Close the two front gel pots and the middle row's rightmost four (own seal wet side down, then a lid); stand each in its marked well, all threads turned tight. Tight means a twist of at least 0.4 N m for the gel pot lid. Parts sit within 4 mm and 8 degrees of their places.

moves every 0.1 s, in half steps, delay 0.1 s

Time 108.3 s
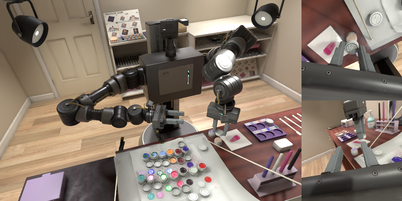C535 R524632402598500480480502402041e393626417 L559642386500600500415500552030e588566443

L500510500498500487500
L497518500496500475500
L496524502496500466500
L496524502497500468500
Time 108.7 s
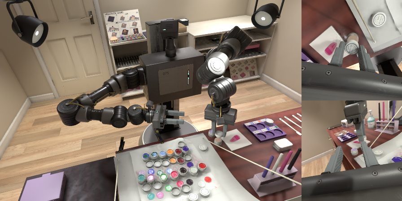C535 R524632402598500480480502402041e393626417 L559645386511599498415510552030e583566443

L496524502498500479500
L496524502
L499518501500500497500
L500512500
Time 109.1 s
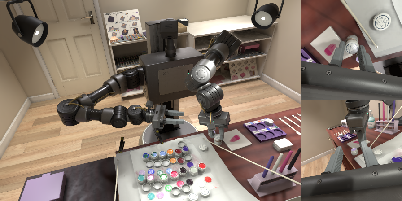C535 R524632402598500480480502402041e393626417 L558649386524597497417522552030e573569442

L501506499
L503502500
L506500500
L504500501
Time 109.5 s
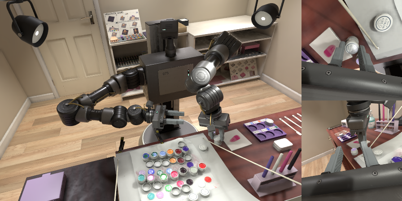C535 R524632402598500480480502402041e393626417 L558651386524597497418522552030e573570442

L504500501
L503500500500500503500
L504502498502500510500
L504502498502500518500
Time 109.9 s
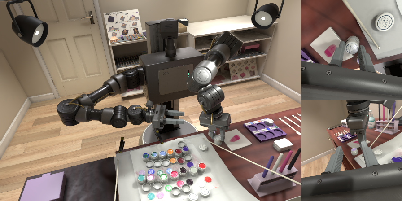C535 R524632402598500480480502402041e393626417 L559651386523597497417521552030e574570441

L504502501
hold
L500502500
L501502499500500500500
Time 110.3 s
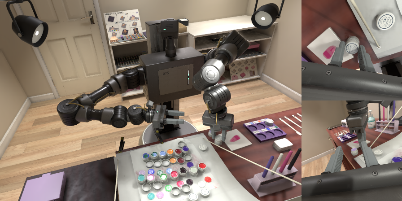C535 R524632402598500480480502402041e393626417 L559651386516599498416514552030e580570441

L503504500500500503500
L503506500500500506500
L503506500502500510500
L503508500504500517500
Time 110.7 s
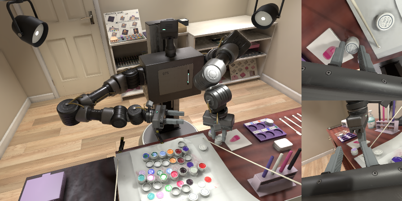C535 R524632402598500480480502402041e393626417 L560651386514599498416513552030e582570441

L503510500504500520500
L504512501504500520500
hold
L503514500503500506500
